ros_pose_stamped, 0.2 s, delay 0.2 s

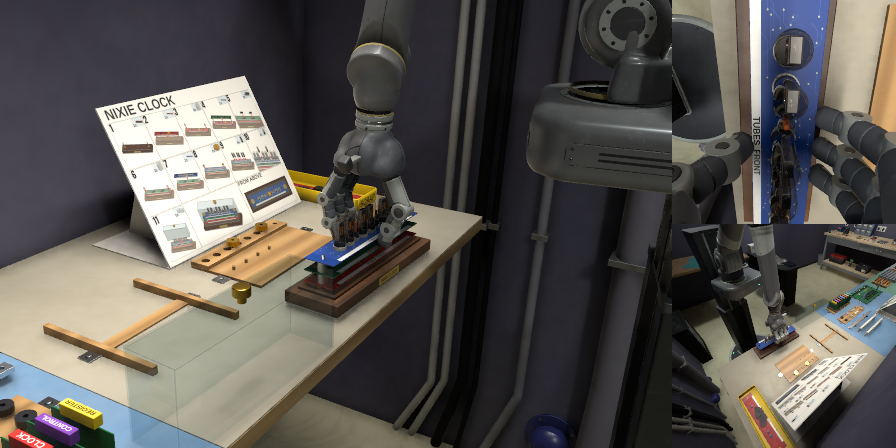R 418 -23 91, 4 -1 -100, 97 -25 4, 51, tips 0 -39 176, 30 35 178, 0 35 178, -30 36 178. Base. Camera 135 1078 541, 27 -89 -36, -95 -30 3
pose: {position: {x: 0.4183, y: -0.0232, z: 0.0910}, orientation: {x: 0.792, y: 0.610, z: 0.011, w: 0.015}}
gripper: {position: 0.0511}
thumb: {thumb_x: 0.0000, thumb_y: -0.0393, thumb_z: 0.1758}
index: {index_x: 0.0303, index_y: 0.0351, index_z: 0.1782}
middle: {middle_x: 0.0000, middle_y: 0.0351, middle_z: 0.1784}
ring: {ring_x: -0.0303, ring_y: 0.0355, ring_z: 0.1778}
base: {forward: 0.0000, left: 0.0000, turn_left: 0.000}

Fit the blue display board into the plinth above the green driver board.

pose: {position: {x: 0.4183, y: -0.0231, z: 0.0909}, orientation: {x: 0.792, y: 0.610, z: 0.011, w: 0.015}}
gripper: {position: 0.0610}
thumb: {thumb_x: 0.0000, thumb_y: -0.0449, thumb_z: 0.1759}
index: {index_x: 0.0303, index_y: 0.0404, index_z: 0.1783}
middle: {middle_x: 0.0000, middle_y: 0.0405, middle_z: 0.1786}
ring: {ring_x: -0.0303, ring_y: 0.0408, ring_z: 0.1779}
base: {forward: -0.0001, left: 0.0000, turn_left: 0.000}
